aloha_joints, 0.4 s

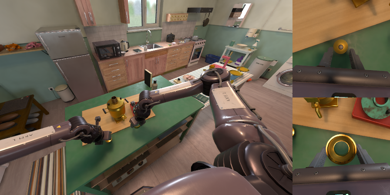R joints 94 44 -114 110 -55 -20 -43, 503 -150 99, 34 9 -94, 25 -97 0, 70. L joints 89 29 -115 100 -49 -20 -47, 514 63 63, 34 -15 -93, -40 -92 0, 40. Torso joints 795. Base. Camera 132 -38 683, 66 -33 -67, -44 -90 0
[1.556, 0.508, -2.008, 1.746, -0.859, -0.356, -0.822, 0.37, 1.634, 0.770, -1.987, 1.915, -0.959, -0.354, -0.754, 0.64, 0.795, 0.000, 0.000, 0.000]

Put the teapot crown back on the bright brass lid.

[1.557, 0.508, -2.007, 1.747, -0.861, -0.355, -0.821, 0.37, 1.821, 0.799, -1.863, 1.995, -1.184, -0.176, -0.665, 0.55, 0.795, 0.000, 0.000, 0.000]
